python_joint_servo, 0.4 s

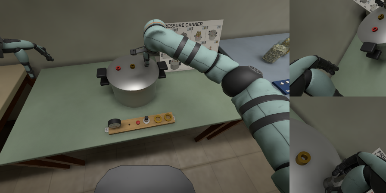R joints 84 29 -54 80 74 -97 85, 626 -10 213, 0 0 -100, 99 13 0, 22, tips 13 22 105, 18 57 105, 3 56 105. L joints 87 108 -68 119 110 -65 46, 477 362 311, 0 0 -100, -99 17 0, 79, tips 13 6 105, 18 -85 106, 3 -85 105. Torso joints 206. Base. Head 0 45. Camera 162 2 577, 58 0 -82, 0 -100 0
right.servo_j([1.462, 0.499, -0.950, 1.396, 1.293, -1.701, 1.481])
right.gripper.move(0.022)
right.move_thumb(0.013, 0.022, 0.105)
right.move_index(0.018, 0.057, 0.105)
right.move_middle(0.003, 0.056, 0.105)
left.servo_j([1.520, 1.882, -1.193, 2.077, 1.920, -1.128, 0.797])
left.gripper.move(0.079)
left.move_thumb(0.013, 0.006, 0.105)
left.move_index(0.018, -0.085, 0.106)
left.move_middle(0.003, -0.085, 0.105)
torso.move(0.206)
base.move(0.000, 0.000, 0.000)
head.move(-0.002, 0.785)

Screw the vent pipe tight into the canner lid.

right.servo_j([1.400, 0.538, -0.822, 1.292, 1.552, -1.408, 0.507])
right.gripper.move(0.011)
right.move_thumb(0.013, 0.028, 0.105)
right.move_index(0.018, 0.052, 0.105)
right.move_middle(0.003, 0.050, 0.105)
left.servo_j([1.520, 1.882, -1.194, 2.076, 1.920, -1.128, 0.795])
left.move_thumb(0.012, 0.007, 0.104)
left.move_index(0.018, -0.085, 0.105)
left.move_middle(0.003, -0.084, 0.105)
